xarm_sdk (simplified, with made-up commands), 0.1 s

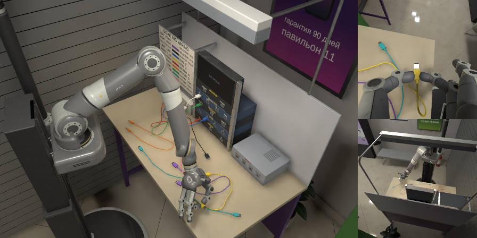R 503 -306 87, 7 -55 -83, -95 -30 12, 9, tips 0 -18 158, 30 95 176, 0 14 160, -30 95 176. Camera 146 -994 1338, 25 68 -69, 94 -35 0
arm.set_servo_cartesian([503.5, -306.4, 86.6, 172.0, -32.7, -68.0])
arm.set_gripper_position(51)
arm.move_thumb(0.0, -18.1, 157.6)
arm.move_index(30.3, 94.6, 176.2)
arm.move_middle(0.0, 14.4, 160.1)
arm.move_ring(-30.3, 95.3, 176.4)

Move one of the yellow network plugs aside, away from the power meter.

arm.set_servo_cartesian([510.7, -342.8, 55.4, 171.8, -32.8, -70.3])
arm.set_gripper_position(0)
arm.move_thumb(0.0, -11.1, 153.6)
arm.move_middle(0.0, 2.9, 154.1)
arm.move_ring(-30.3, 95.6, 176.1)
